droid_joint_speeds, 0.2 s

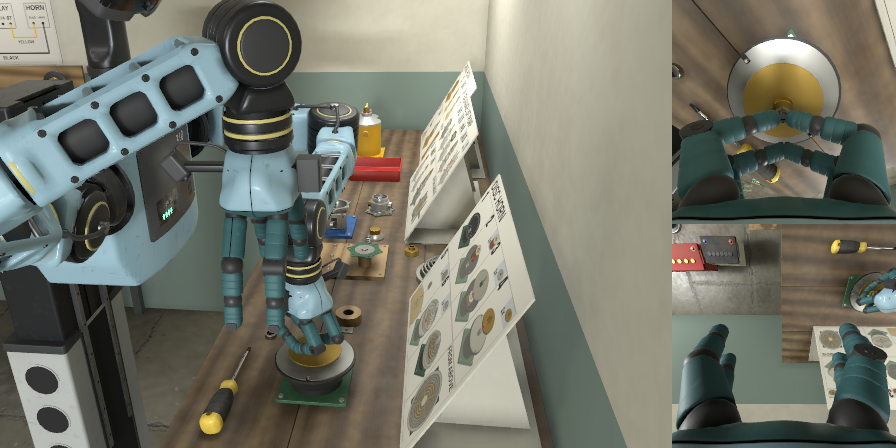R joints -11 108 42 109 -62 112 123, 359 -365 351, 0 0 -100, 0 100 0, 112, tips 19 -66 131, 19 66 131, -19 66 131, -19 -66 131. L joints 86 1 -98 98 -95 83 58, 333 -90 68, 0 0 -100, 77 -64 0, 3, tips 19 9 107, 19 -11 107, -19 -4 106, -19 5 106. Torso joints 705. Base. Camera 495 -879 644, -12 90 -41, 99 12 -3

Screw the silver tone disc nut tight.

[0.00, 0.00, 0.00, 0.00, 0.00, 0.00, 0.00, 0.00, 0.000, 0.000, 0.000, 0.000, 0.000, 0.000, 0.000, 0.000, 0.000, 0.000, 0.000, 0.000, 0.07, 0.12, -0.06, 0.18, 0.03, -0.05, -2.12, 1.00, 0.000, 0.000, 0.000, 0.000, 0.000, 0.000, 0.000, 0.000, 0.000, 0.000, 0.000, 0.000, 0.000, 0.000, 0.000, 0.00]
